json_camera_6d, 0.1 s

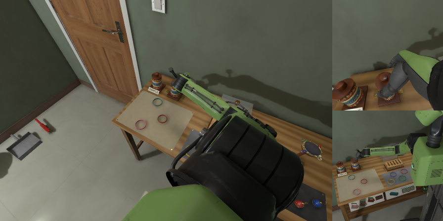R 72 -181 880, -39 4 92, 79 -49 36, 58, tips 15 -3 124, 15 96 125, 6 43 74, -10 40 66. Base. Head -46 54. Camera 735, 0 -59 -80
{"arm": {"position": [0.072, -0.181, 0.880], "rotation": [-0.464, -0.871, -0.160, 0.793, -0.489, 0.362], "gripper": 0.058, "thumb": [0.015, -0.003, 0.124], "index": [0.015, 0.096, 0.125], "middle": [0.006, 0.043, 0.074], "ring": [-0.010, 0.040, 0.066]}, "base": [0.000, 0.000, 0.000], "head": [-0.809, 0.934]}

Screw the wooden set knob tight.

{"arm": {"position": [0.090, -0.181, 0.847], "rotation": [-0.385, -0.907, -0.170, 0.851, -0.421, 0.313], "gripper": 0.058, "thumb": [0.015, -0.003, 0.124], "index": [0.015, 0.097, 0.125], "middle": [0.006, 0.043, 0.074], "ring": [-0.010, 0.040, 0.066]}, "base": [0.000, 0.000, 0.000], "head": [-0.807, 0.934]}
